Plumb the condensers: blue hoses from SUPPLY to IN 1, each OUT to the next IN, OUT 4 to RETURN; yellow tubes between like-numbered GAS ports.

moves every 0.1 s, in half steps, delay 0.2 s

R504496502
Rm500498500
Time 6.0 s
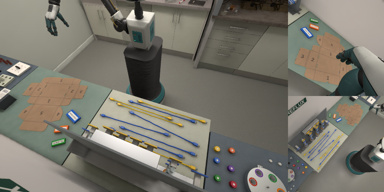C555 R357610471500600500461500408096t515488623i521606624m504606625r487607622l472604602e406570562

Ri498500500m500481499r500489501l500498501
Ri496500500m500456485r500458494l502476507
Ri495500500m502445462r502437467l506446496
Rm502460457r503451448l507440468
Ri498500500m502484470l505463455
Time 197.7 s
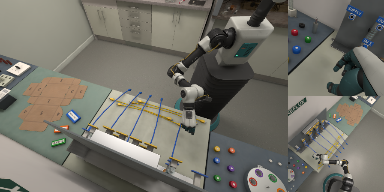C555 R563686320524594475472482406015t515526625i515568625m506543574r490540566l479539560e553679430

B480481498
B487487499
B494494500
hold
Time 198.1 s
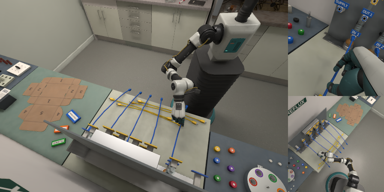C555 R552686332524593474471481406015t515526625i515568625m506543574r490540566l479539560e545680440

hold
hold
hold
hold
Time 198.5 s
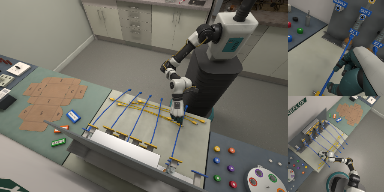C555 R552686333524594474472482406015t515526625i515568625m506543574r490540566l479539560e544680442

hold
hold
hold
R508500506501492503500
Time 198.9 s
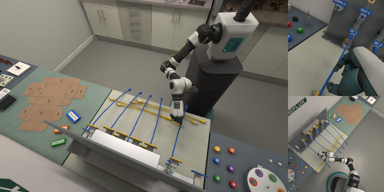C555 R551686333524594474472482406015t515526625i515568625m506543574r490540566l479539560e543679442

R517504512502482505500
R526508520504472506500
R534512528505462509500
R538516538506454511500
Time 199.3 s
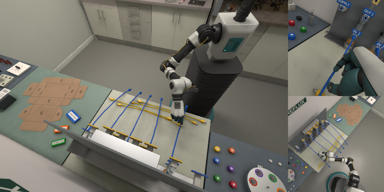C555 R553687334524594477478482404015t515526625i515568625m506543574r490540566l479539560e542679443

R539518546507448510500
R538520552507446510500
R535522555507446510500
R532524560507444510500
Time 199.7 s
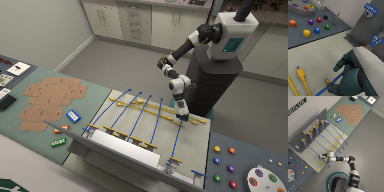C555 R560691342523597488511486402015t515526625i515568625m506543574r490540566l479539560e536674447

R530522561507444510500
R529522563506444507500
R527522562506446507500
R526522564506446507500
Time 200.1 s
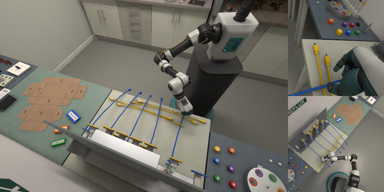C555 R566697355517599501550492414015t515526625i515568625m506543574r490540566l479539560e530666452

R525522563504448506500
R519518552503456503500
R514514539501466503500
R511508525502478501500
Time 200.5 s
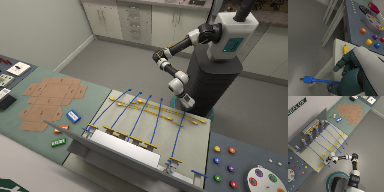C555 R571702369510599510580498440015t515526625i515568625m506543574r490540566l479539560e528663454

R507502514502488501500
R504500506
hold
hold
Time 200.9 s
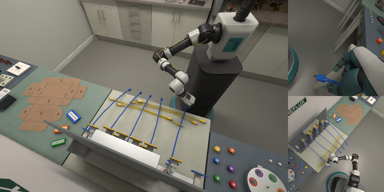C555 R573705375507599512589500455015t515526625i515568625m506543574r490540566l479539560e528664455

R503496499
R503500499
R507514505498496495500
R510530513497492488500
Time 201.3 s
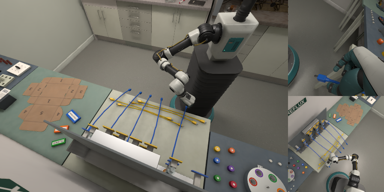C555 R573705376506599512590500456015t515526625i515568625m506543574r490540566l479539560e528664455

R512544516498492486500
R512550516497494488500
R510540507
R504528495499498497500
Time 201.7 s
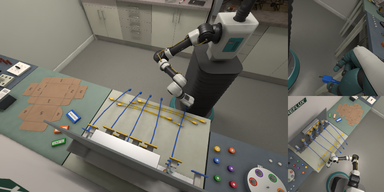C555 R575713378514598511591492460015t515526625i515568625m506543574r490540566l479539560e530666457

R502518490
R500514491t500502500i500499500
R501508494t500507499i500494499r500500499l500500499
R502504496t500506500i500495500r499500500l500501500
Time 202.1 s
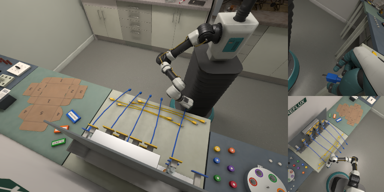C555 R576719377516598510592489462015t515526625i515568625m506543574r490540566l479539560e536673458

Rt500505500i500495500l500500501
R501500503t500504500i500496500l500500501
Rt500505500i501495500
Rt500501500i500499500
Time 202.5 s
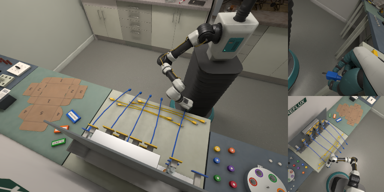C555 R576720377516598511592489461006t515532625i515563625m506544574r490540566l479539560e538675457

Rt501511496i502489496m500500499r500500499l501500498
Rt503522491i504478491m500500497r500500497l501500497
Rt504530487i505472487
Rm500500497r500500497l501500497
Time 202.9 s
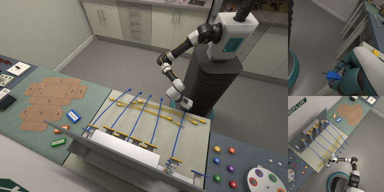C555 R575720377516598511592489461003t515534624i516560625m506544573r490540566l479539559e537675457

Rt504529487m500500497r500500497
R503498499m500500497l501500498
Rm500500497r500500497l500500498
hold
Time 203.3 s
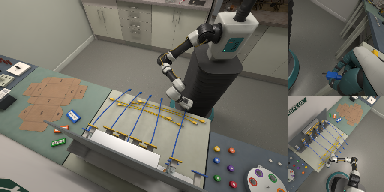C555 R575720377516598511592489461001t515535624i516560625m506544569r490540562l479539556e537675457

Rm500500497r500501497l500500498
hold
R502488501t505528487m500500497r500501498l500501498
R503470499
R502450496
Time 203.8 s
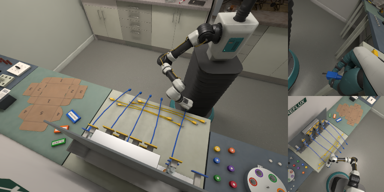C555 R576720377516598511592489461001t515535624i516560625m506544565r490541558l479539553e538675457

R502432495500504500500m500501499r500501499l500501499
R505426483501514498500
R510432463502528496500t504529487i505471487m500501499r500501499l500501499
R513440445502542496500
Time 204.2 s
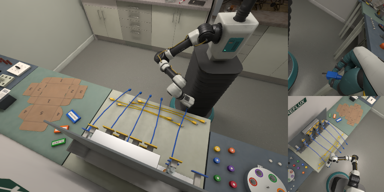C555 R576709376516598510591489459002t515536624i516560625m506545563r490542557l478541551e531668456

R516446435501550494500
R515448430500554491500
R514448428499556488500
R514448429499554487500
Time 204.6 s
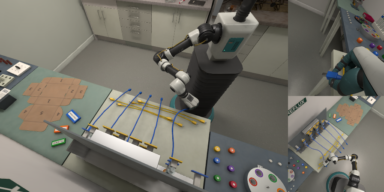C555 R578697364523597505573486433002t515536624i516560625m506545563r490542556l478542551e529665453

R513448431498554486500
R509450434498554486500
R506450437498554486500
R504450443497554483500
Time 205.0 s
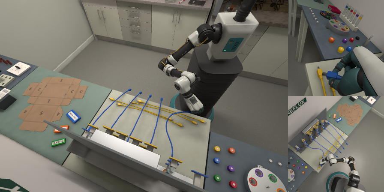C555 R581686348532594493539480410002t515535624i516560625m506545563r490542556l478542551e539676446

R501452448497552483500
R499456458498546484500
R499464467499538487500
R499474478500528491500
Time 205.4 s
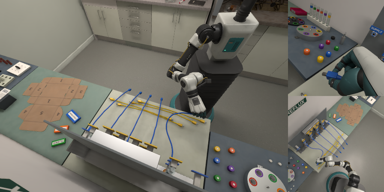C555 R581676335539589477499476403002t515535624i516560625m506545563r490542556l478542551e556687435

R501484487500516496500
R502490495500508500500
hold
hold
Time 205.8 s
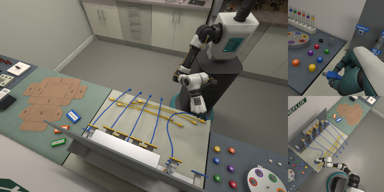C555 R581671330540587471480477405002t515535624i516560625m506545563r490542556l478542551e567690427

hold
hold
hold
R503496503
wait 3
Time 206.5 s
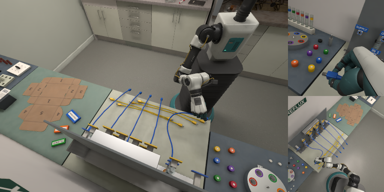C555 R581671330539587470480477405002t515535624i516560625m506545563r490542556l478542551e568691426

B502499505
B508497519
B516495537
B522494549
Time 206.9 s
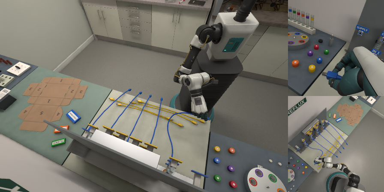C555 R582671330539587470481476405002t515535624i516560625m506545563r490542556l478542551e568691426

B522494550
B517495540
B510497523
R504490511498500499500
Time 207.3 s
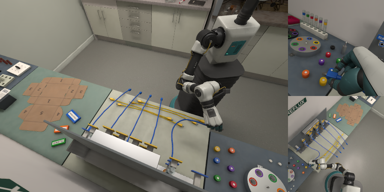C555 R597672313543587477494477403002t515535624i516560625m506545563r490542556l478542551e570690409

R501492512
hold
hold
hold
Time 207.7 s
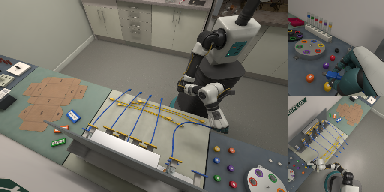C555 R601671312544587477496476403002t515535624i516560625m506545563r490542556l478542551e571691404

hold
hold
hold
R496492498499508497500
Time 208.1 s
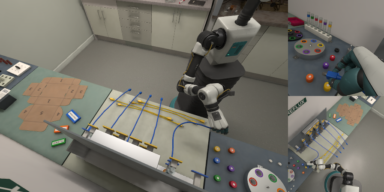C555 R600671311544587477496477403002t515535624i516560625m506545563r490542556l478542551e571690404

R487490490500520496500
R478486481501532492500
R469484476501544487500
R460482471499552487500
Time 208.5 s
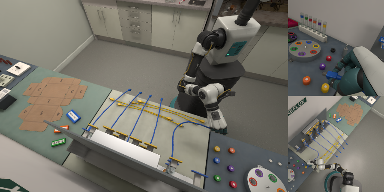C555 R598670309544586473486477404002t515535624i516560625m506545563r490542556l478542551e573691403

R456484472499558487500
R453486473499560487500
R455486474501560487500
R454488475501560487500
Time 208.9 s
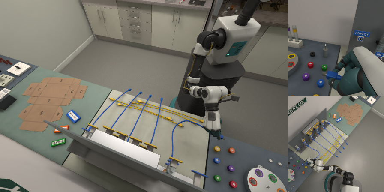C555 R589667302539581457448481417002t515535624i516560625m506545563r490542556l478542551e581691400

R456490476500562489500
R458492477500560491500
R461492474500560491500
R464494473500562491500
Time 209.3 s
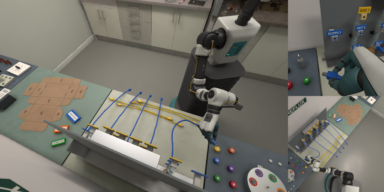C555 R578665296524578443416488448002t515535624i516560625m506545563r490542556l478542551e591689393

R467496470499562493500t503530487i506470486r500501500
R472496470499562493500
R474496469499562493500
R477496472498560495500
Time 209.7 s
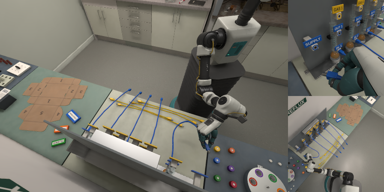C555 R569665289502577436401494490002t515535624i516560625m506545562r490543556l478542551e598683385

R479496473497558497500
R479496469496550498500
R477498464496538498500
R479498464498522499500
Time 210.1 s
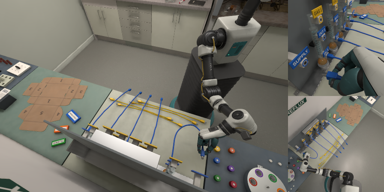C555 R563665282477577440406498533002t515535624i516560625m506545562r490543556l478542551e602672373

R484496467
R488496473
R493496482
R497496492
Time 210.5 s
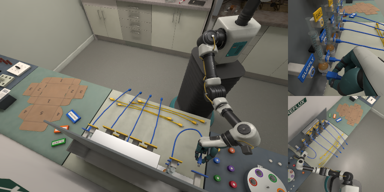C555 R559665274469576443411499546002t515535624i516560625m506545562r490543556l478542551e601660365

hold
hold
hold
R500496496500498500500
R498494490498496499500
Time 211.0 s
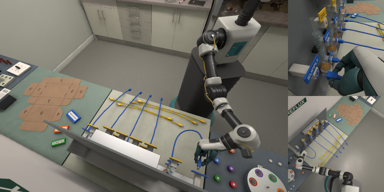C555 R557665272470576443411499546002t515535624i516560625m506545562r490543556l478542551e601657363

R496494489498496499500
R495496491498496499500
R497494492
R498494495
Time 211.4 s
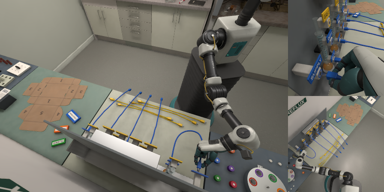C555 R557665270471576442410500544002t515535624i516560625m506545562r490543556l478542551e600656362

R499496497
hold
hold
hold
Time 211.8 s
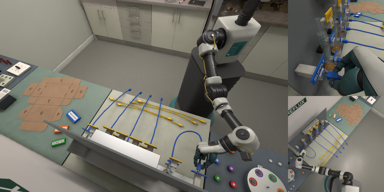C555 R556665269472576441410500543002t514535624i516560625m506545562r490543556l478542551e600655362

R498498495
R498498490
R499498487
R500498485t507530486i506471486
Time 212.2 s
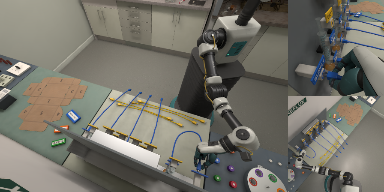C555 R556665269472576441410500543002t514535624i516560625m506545562r490543556l478542551e599654362

R500500485
R500498485
R500500485
hold
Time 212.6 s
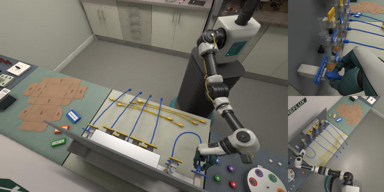C555 R556665267472576441410500544001t513536624i515561626m506545562r490543556l478542551e600651360

R499500487t506528487
hold
Rt507530486i507467484
R501498494t507532485i507465483
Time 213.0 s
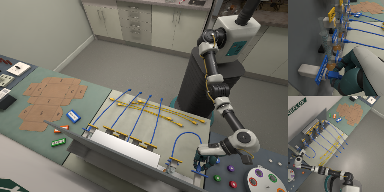C555 R556665267471576441410500544001t512537623i515561626m506545563r490543556l478542551e600650360

R503498499t505525489i505473488
R503498499t502509497i502490497
R504498502499496502500t500499500i500501500
R504498506499490502500t499497500i499503500
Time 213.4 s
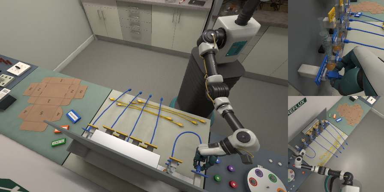C555 R556665267472576441410500544001t512537623i515561626m506545563r490543556l478542551e599651360

R504498515500484500500t499495500i499504500
R506498522500478500500t501492500i499504499m500499505r500499502l501499504
R506496527497476501500t502494501i500502500m500499504r500498506l500499503
R505496524497476501500t503496501i500499500m500499507r500499504l501498505
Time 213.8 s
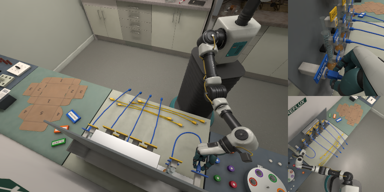C555 R556665268475576439407500538006t512534623i515565626m506545563r490543556l478542551e599657363

R504496521497478501500t503504501i501494500m500499508r500499507l501498506
R504498515499486502500t502506500i501493499m500500507l501499505
R503498508500492500500i501493500
R503496503t500505500i500495500
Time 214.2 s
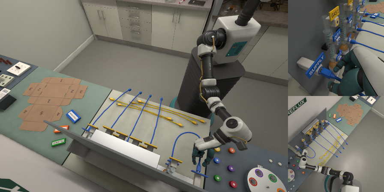C555 R557665272486574435402500521010t514529625i515566626m507543570r490541562l479539557e596667369

Ri500495500
Rt500508498i501492498m500500499
Rt500501500i500498500m499500500
R501494498t501509497i502491497m500500498r500500498l500500499
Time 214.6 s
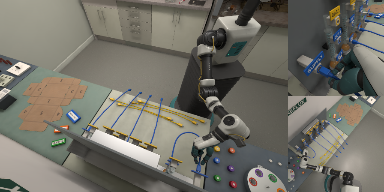C555 R557665273488574434402500518000t515536625i516558626m506544574r490541566l479539559e596669370

R501492494t501512496i502487496m500500497r500500497l500500497
R500492491t501511496i502489496l501500497
R499492487t501510497i502490497m500500497r500500497
R499494482t501509497i501491497m500500497r500500497l501501498
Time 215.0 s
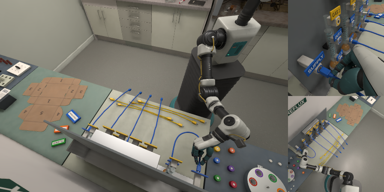C555 R557665272488575435402500518000t515537624i516557626m506544572r490541564l479539558e596668370

R499496478t501508498i501492498m500500497l500500498
R496496474m500500497r500500497l500500498
R496498474i501493498m500500497l500500498
R496500474t501507498i501494498m500500497r499501498
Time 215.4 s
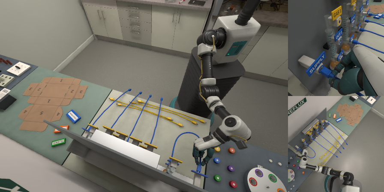C555 R558665272488575435402500518000t515536624i516556626m506544569r490541561l479540555e596666369

Rt501505499i501495499m500500499l500501499
Rt501504499i501496499m500500501r500501501l500501501
Rm500500502r500500502
Ri501497499m500500503r500500503l500500502
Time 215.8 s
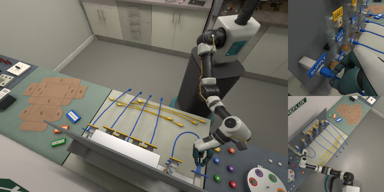C555 R557665271488575435402500519000t515537624i516556626m506544565r490541558l479540553e596665368

R501500483t501502500
R503498497499500502500t501498500i500501500m500499503r500500502l501499502
R505494509500500500500t501492500i500507500m500499504r500499503l501498503
R509486515t500489500i499511500m500500505r500498504
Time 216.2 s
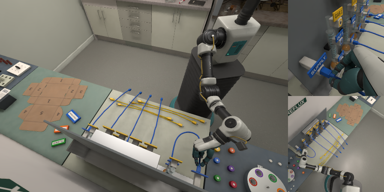C555 R557665271488575435402500519000t514537624i516557626m506544568r490541561l478540555e596665368

R509474519500498500500i499510499m500500502r500499503l500500502
R511452525501494503500i499506500m500500502r500500502
R510444526503484503500i500502500l500500501
R507464525505466502500l500500501
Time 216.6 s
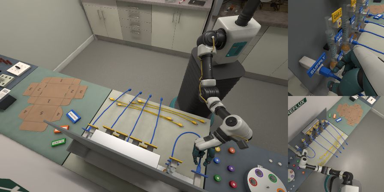C555 R558663272488575435402500518012t515527624i515566625m507543573r490540565l479538558e596667369

R503490523509452504500
R504500521509444509500
R509498519509440510500
R512498518509440510500
